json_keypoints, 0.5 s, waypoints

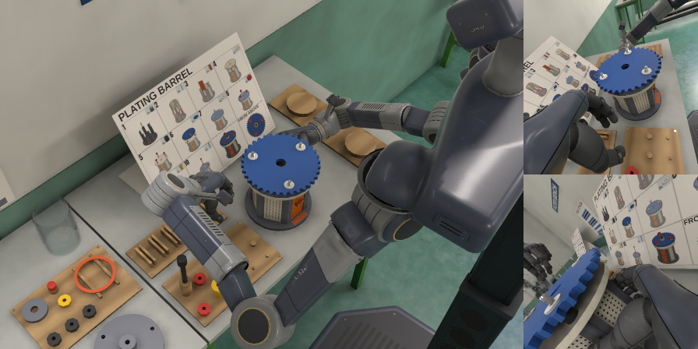R 456 -34 85, -39 91 -14, 92 39 0, 91, tips 15 -8 124, 21 98 125, 4 97 126, -13 95 121, -27 90 109. L 441 221 190, -22 -16 -96, -39 92 -6, 35, tips 15 -22 124, 24 -71 125, 6 -72 125, -10 -40 65, -22 -39 59. Base. Camera -102 819 1331, 37 -50 -78, -79 -61 2
{"right": {"points": [502.4, -142.8, 101.8, 404.8, -55.4, 84.9, 506.4, -11.9, 84.6], "thumb": [15.0, -7.9, 123.6], "index": [20.6, 98.0, 125.1], "middle": [4.1, 97.2, 125.6], "ring": [-12.6, 95.4, 121.1], "little": [-27.0, 89.5, 109.0]}, "left": {"points": [467.3, 239.7, 305.6, 430.5, 246.1, 188.3, 451.8, 195.9, 191.6], "thumb": [15.0, -22.1, 124.1], "index": [23.8, -71.1, 125.1], "middle": [6.2, -72.3, 124.8], "ring": [-9.7, -40.3, 64.7], "little": [-21.6, -39.3, 58.8]}, "base": [0.0, 0.0, 0.000]}

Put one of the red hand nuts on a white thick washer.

{"right": {"points": [503.0, -142.8, 101.8, 414.1, -51.7, 84.9, 498.4, -15.5, 84.8], "thumb": [15.9, 26.9, 126.8], "index": [20.6, 77.9, 126.2], "middle": [4.1, 86.5, 125.0], "ring": [-12.6, 90.8, 122.1], "little": [-28.0, 91.8, 108.9]}, "left": {"points": [459.8, 258.5, 239.3, 433.4, 271.3, 119.2, 470.5, 225.6, 120.7], "thumb": [15.0, -19.9, 124.4], "index": [23.8, -73.9, 125.1], "middle": [6.1, -73.5, 125.3], "ring": [-9.7, -40.4, 65.9], "little": [-21.5, -39.4, 59.7]}, "base": [-0.2, 0.2, 0.000]}
